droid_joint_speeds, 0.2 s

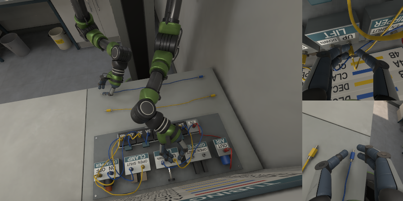R joints -33 -24 126 139 83 -9, 337 -243 58, 0 -74 -67, -91 -27 30, 21, tips 0 -20 145, 12 18 146, -12 19 146. L joints -26 33 63 117 81 119, 749 56 97, 62 11 -78, 15 96 25, 17, tips 0 18 146, 12 -15 146, -12 -16 147. Torso joints 629. Base. Camera 813 -20 707, -48 4 -87, 17 98 -5

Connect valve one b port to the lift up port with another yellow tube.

[0.00, 0.00, 0.00, 0.00, 0.00, 0.00, 0.84, 0.000, 0.000, 0.000, 0.000, 0.000, 0.000, 0.000, 0.000, 0.000, 0.08, 0.19, -0.10, 0.25, 0.16, -0.34, 0.89, 0.000, -0.007, 0.000, 0.000, 0.000, 0.000, 0.000, 0.006, -0.001, 0.000, 0.000, 0.000, 0.00]
